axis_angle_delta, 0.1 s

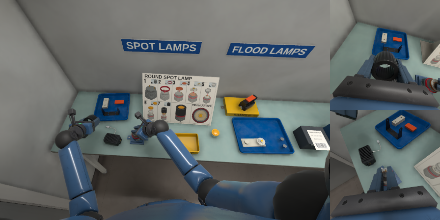R 530 97 96, 40 58 -71, 82 -57 0, 15. L 583 315 156, 76 -9 -64, -12 -99 0, 58. Base. Camera 101 -9 887, 56 -7 -82, -13 -99 0

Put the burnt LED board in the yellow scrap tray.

right position: 0.0 0.0 0.4; rotation: 0.02 -0.98 -0.19 0.1; gripper: 1.2
left position: 0.0 0.0 0.0; gripper: 4.8
base: 0.0 0.0 0.0
